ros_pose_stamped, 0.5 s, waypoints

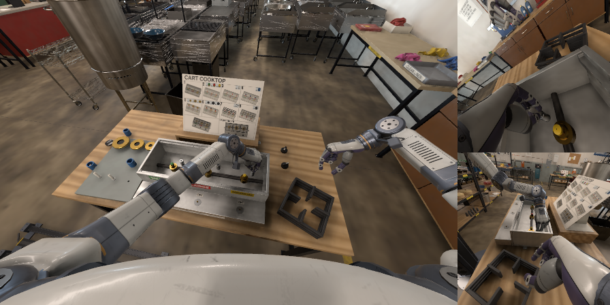R 441 -389 1012, -44 23 -87, 46 89 0, 17, tips 15 24 124, 15 70 125, 6 43 74, -10 40 66, -21 39 59. L 532 -120 874, 0 -7 -100, -8 99 -7, 0, tips 16 -41 123, 26 -56 126, 6 -48 122, -10 -43 56, -22 -42 50. Base. Head 0 52. Camera 124 1 1523, 62 0 -79, 0 -100 0
right_pose: {position: {x: 0.4407, y: -0.3888, z: 1.0122}, orientation: {x: -0.230, y: -0.939, z: -0.061, w: 0.250}}
right_gripper: {position: 0.0173}
right_thumb: {thumb_x: 0.0149, thumb_y: 0.0242, thumb_z: 0.1242}
right_index: {index_x: 0.0150, index_y: 0.0695, index_z: 0.1252}
right_middle: {middle_x: 0.0062, middle_y: 0.0435, middle_z: 0.0739}
right_ring: {ring_x: -0.0100, ring_y: 0.0404, ring_z: 0.0658}
right_little: {little_x: -0.0210, little_y: 0.0393, little_z: 0.0593}
left_pose: {position: {x: 0.5319, y: -0.1196, z: 0.8741}, orientation: {x: 0.040, y: -0.999, z: 0.037, w: 0.003}}
left_gripper: {position: 0.0000}
left_thumb: {thumb_x: 0.0157, thumb_y: -0.0411, thumb_z: 0.1228}
left_index: {index_x: 0.0261, index_y: -0.0556, index_z: 0.1260}
left_middle: {middle_x: 0.0059, middle_y: -0.0475, middle_z: 0.1224}
left_ring: {ring_x: -0.0101, ring_y: -0.0432, ring_z: 0.0557}
left_little: {little_x: -0.0219, little_y: -0.0417, little_z: 0.0504}
base: {forward: 0.0000, left: 0.0000, turn_left: 0.000}
head: {pan: -0.001, tilt: 0.907}

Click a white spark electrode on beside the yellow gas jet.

right_pose: {position: {x: 0.4415, y: -0.3892, z: 1.0115}, orientation: {x: -0.230, y: -0.939, z: -0.061, w: 0.250}}
right_gripper: {position: 0.0171}
right_thumb: {thumb_x: 0.0147, thumb_y: 0.0243, thumb_z: 0.1242}
right_index: {index_x: 0.0149, index_y: 0.0685, index_z: 0.1254}
right_middle: {middle_x: 0.0061, middle_y: 0.0436, middle_z: 0.0742}
right_ring: {ring_x: -0.0101, ring_y: 0.0405, ring_z: 0.0658}
right_little: {little_x: -0.0207, little_y: 0.0393, little_z: 0.0594}
left_pose: {position: {x: 0.5309, y: -0.1217, z: 0.8730}, orientation: {x: 0.039, y: -0.999, z: 0.037, w: 0.003}}
left_gripper: {position: 0.0286}
left_thumb: {thumb_x: 0.0147, thumb_y: -0.0232, thumb_z: 0.1244}
left_index: {index_x: 0.0253, index_y: -0.0680, index_z: 0.1261}
left_middle: {middle_x: 0.0068, middle_y: -0.0703, middle_z: 0.1252}
left_ring: {ring_x: -0.0100, ring_y: -0.0409, ring_z: 0.0616}
left_little: {little_x: -0.0211, little_y: -0.0397, little_z: 0.0561}
base: {forward: 0.0000, left: 0.0001, turn_left: 0.000}
